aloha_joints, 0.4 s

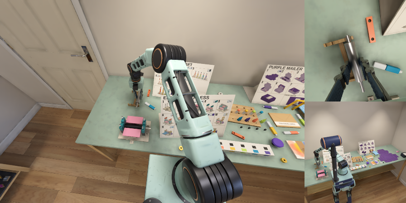R joints -20 64 18 70 -22 49 44, 561 314 47, 0 0 -100, -1 -100 0, 29. Torso joints 426. Base. Head 6 53. Camera -5 144 754, 60 6 -80, 11 -99 0
[-0.351, 1.109, 0.321, 1.229, -0.378, 0.858, 0.761, 0.21, 0.426, 0.000, 0.000, 0.000, 0.106, 0.926]

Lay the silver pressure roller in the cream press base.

[-0.316, 0.890, 0.383, 1.375, -0.365, 0.939, 0.641, 0.15, 0.427, 0.000, 0.000, 0.000, 0.106, 0.926]
